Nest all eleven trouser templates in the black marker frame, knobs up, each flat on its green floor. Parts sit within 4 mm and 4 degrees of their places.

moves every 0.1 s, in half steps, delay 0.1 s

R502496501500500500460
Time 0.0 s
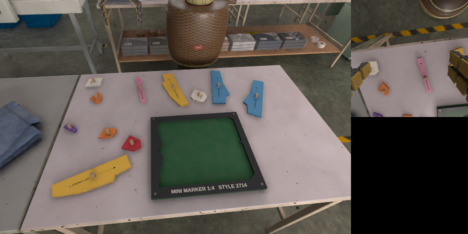C549 R444591465500600500600500501132e500448514

R497502498500500500460
R486510491500502500460
R471522482500504500500
R456532472500504500460
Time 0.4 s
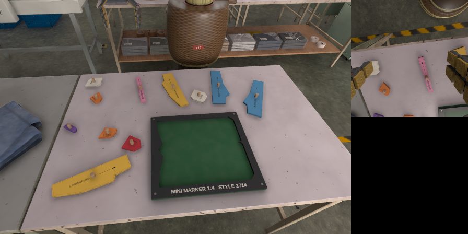C549 R443592464500600500600500500127e498449512

R444544465499504502460
R435552457499506502460
R430556454499506502460
R428556453499504502460
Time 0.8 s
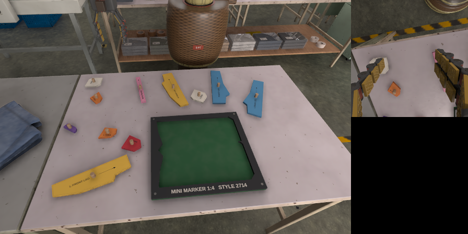C549 R429604455501600500600499496088e486458503

R428556453499504502460
R428556453499506502461
R432560455498506503500
R435560457498504503500
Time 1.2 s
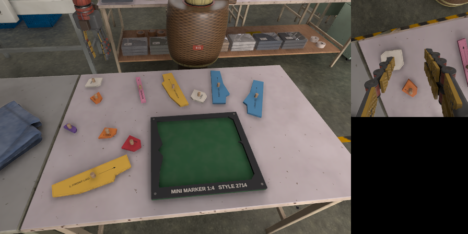C549 R413617444501600501600499492051e473473493

R447558464498504503500
R458552473499506502500
R471542482
R483528489498502503500
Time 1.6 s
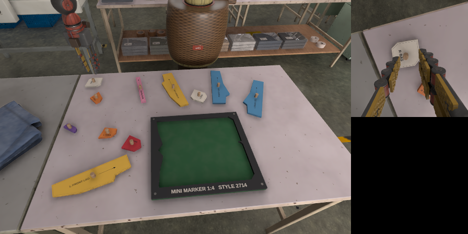C549 R402630436501600501599499488035e463489486

R495516497
hold
hold
hold
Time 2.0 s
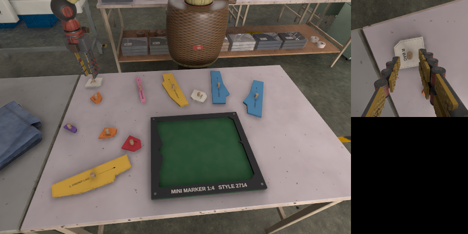C549 R400633435500600500599500488035e461493484

hold
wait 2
R502492504
hold
hold
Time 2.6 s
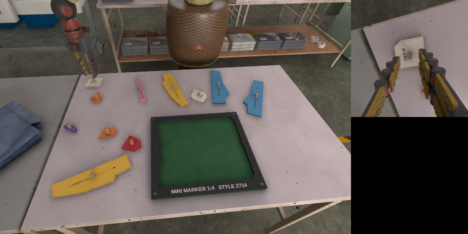C549 R400633435499600500599501488035e461493484

hold
hold
R502508501
R503520502498500499500
R503530502
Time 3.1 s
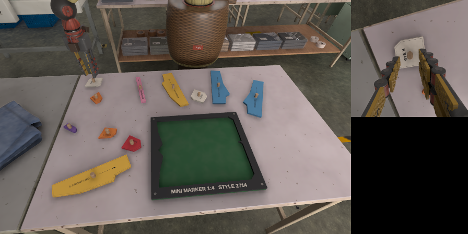C549 R400633435499600500599501488035e461493484

R500528500500500500465
R502522501
R503514502
hold
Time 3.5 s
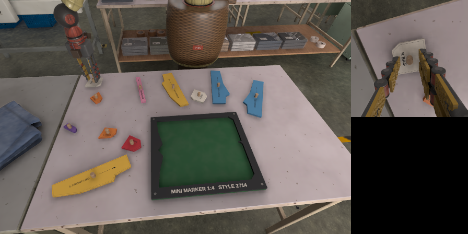C549 R400640435500600500599500488035e459498483

hold
hold
hold
hold
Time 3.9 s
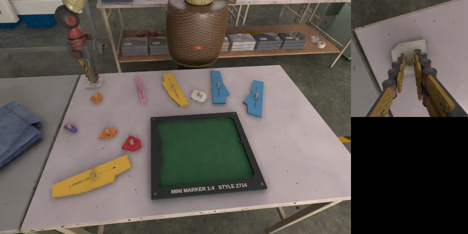C549 R400641435500600500599500488012e459499483

hold
R502480501
R503462502
R512444496497496501500
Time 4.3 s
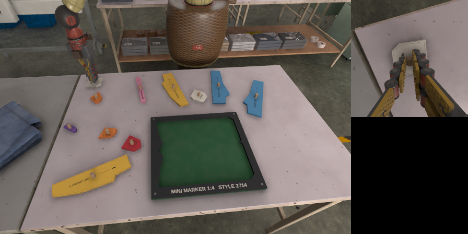C549 R400640435500600500599500488011e459498483

R527440491500488500500
R545446481500480500500
R564458474500474500500
R583470465500472500500
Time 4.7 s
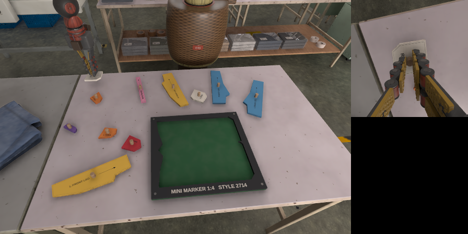C549 R405629433500600499600500496011e465489484

R597478459500472500500
R602488458501472498500
R603494456501472498500
R603496456499470497500
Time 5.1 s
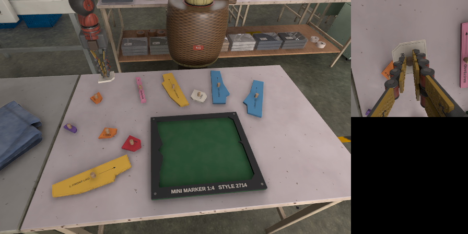C549 R425625425499600500599501517011e476482480

R603496456498470499500
R602494458498472499500
R602496458498472499500
R603496456498472499500
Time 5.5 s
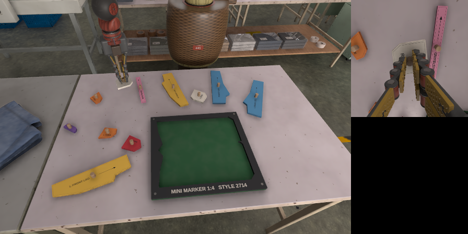C549 R447625415499600500593501538011e488479474

R603496456501472498500
R603496456501472498500
R603496456498472499500
R602496458498472499500
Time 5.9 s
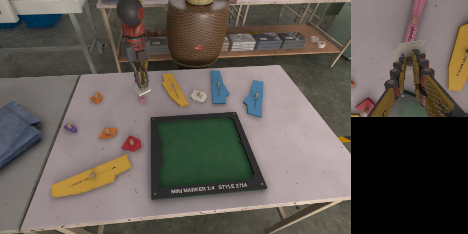C549 R469625405499600500582500557011e499478469

R602496458498472499500
R601496455499470497500
R603496456501470498500
R603496456500472500500
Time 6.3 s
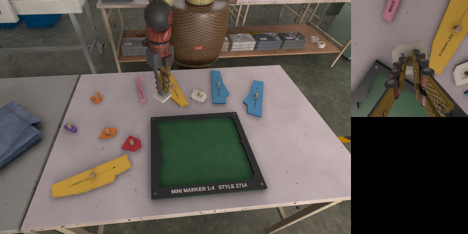C549 R491625395500600500568501573011e511478464

R601496455498472499500
R601496455498472499500
R601496455498472499500
R601496455498472499500
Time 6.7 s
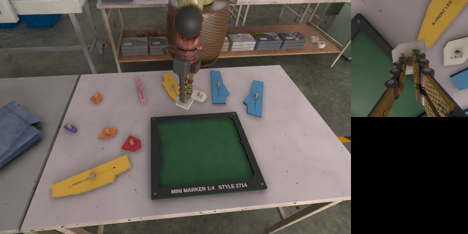C549 R513625385499600500551500586011e523481459

R600496457499472497500
R599498459499472497500
R598500457498472499500
R584508463498470499500
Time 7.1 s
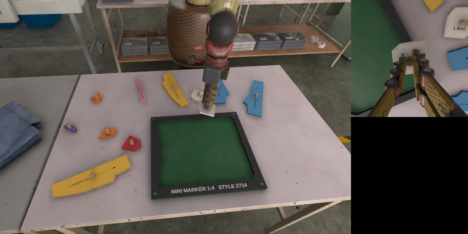C549 R533625377500600500535500594011e535485454

R569516470498472499500
R546524479499476497500
R529528488498480499500
R512530496498486499500
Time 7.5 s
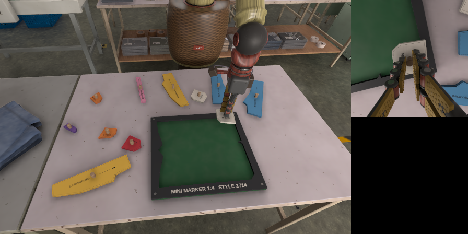C549 R552629369500600500512500599011e544492450

R503524499
R498512503
hold
hold
